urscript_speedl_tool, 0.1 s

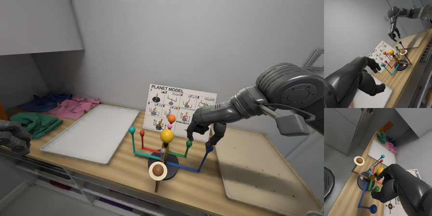R 133 251 226, -1 100 3, -93 -1 37, 21, tips 15 22 125, 15 72 125, 6 43 73, -10 40 65, -21 39 59. L -268 197 112, 30 91 30, -65 42 -63, 42, tips 15 -18 124, 24 -75 125, 6 -75 125, -10 -40 66, -22 -39 59. Base. Head -23 23. Camera 1275, 4 53 85, 100 -7 0

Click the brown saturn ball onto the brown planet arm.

speedl(in_tool([-0.168, -0.130, -0.065, 0.03, 0.03, 0.52]), a=5) # right
rq_move(200) # right
set_thumb([0.000, 0.000, 0.000]) # right
set_index([0.001, -0.011, 0.001]) # right
set_middle([0.000, 0.000, 0.000]) # right
set_ring([0.001, -0.002, 0.010]) # right
set_little([0.000, 0.000, 0.000]) # right
speedl(in_tool([0.000, 0.000, 0.000, 0.00, 0.00, 0.00]), a=5) # left
rq_move(143) # left
set_thumb([0.000, 0.000, 0.000]) # left
set_index([0.000, 0.000, 0.000]) # left
set_middle([0.000, 0.000, 0.000]) # left
set_ring([0.000, 0.000, 0.000]) # left
set_little([0.000, 0.000, 0.000]) # left
set_base([0.000, 0.000, 0.00])
set_head([0.00, 0.00])
